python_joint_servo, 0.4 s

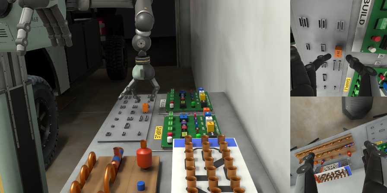R joints 160 58 -143 124 -84 32 51, 405 -359 374, 0 0 -100, 0 100 0, 126, tips 0 -75 145, 23 74 147, 0 74 147, -23 74 147. L joints 88 45 -111 117 -71 -12 -4, 424 214 75, 0 1 -100, 96 28 0, 38, tips 0 29 145, 23 -102 129, 0 -27 147, -23 -103 129. Torso joints 759. Base. Camera 928 -999 448, -37 89 -27, 93 37 -6
right.servo_j([2.800, 1.017, -2.488, 2.157, -1.466, 0.563, 0.889])
right.gripper.move(0.126)
right.move_thumb(0.000, -0.075, 0.145)
right.move_index(0.023, 0.074, 0.147)
right.move_middle(0.000, 0.074, 0.147)
right.move_ring(-0.023, 0.074, 0.147)
left.servo_j([1.531, 0.792, -1.929, 2.044, -1.240, -0.202, -0.063])
left.gripper.move(0.038)
left.move_thumb(0.000, 0.029, 0.145)
left.move_index(0.023, -0.102, 0.129)
left.move_middle(0.000, -0.027, 0.147)
left.move_ring(-0.023, -0.103, 0.129)
torso.move(0.759)
base.move(0.000, 0.000, 0.000)

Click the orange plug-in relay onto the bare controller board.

left.servo_j([1.516, 0.795, -1.933, 2.036, -1.221, -0.217, -0.086])
left.gripper.move(0.035)
left.move_thumb(0.000, 0.027, 0.145)
left.move_index(0.023, -0.102, 0.130)
left.move_middle(0.000, -0.025, 0.147)
